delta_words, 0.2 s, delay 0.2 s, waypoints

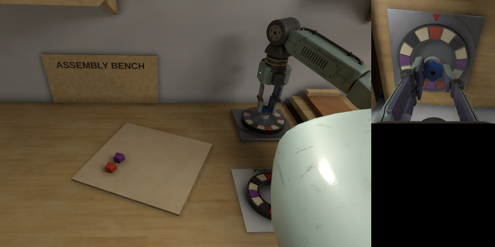R 280 464 784, 0 100 0, -99 0 -11, 29. Base. Camera 543, 2 57 82, 100 -3 0

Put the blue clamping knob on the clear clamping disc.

R down 2 cw 30 close 10 B500499500
